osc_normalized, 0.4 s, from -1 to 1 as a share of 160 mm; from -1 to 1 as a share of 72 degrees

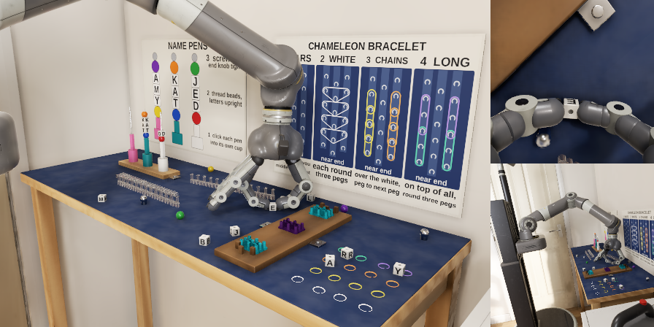R 579 -242 6, -11 -2 -99, -61 79 5, 11, tips 0 -19 158, 30 122 159, 0 14 160, -30 122 160. Base. Camera -156 -706 336, 78 57 -26, 59 -81 0

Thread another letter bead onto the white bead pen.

[0.010, 0.061, 0.115, 0.000, 0.000, 0.021, 1.00, 0.000, 0.013, -0.003, 0.000, -0.052, 0.040, 0.000, -0.010, -0.004, 0.000, -0.052, 0.040, 0.000, 0.000, 0.000]
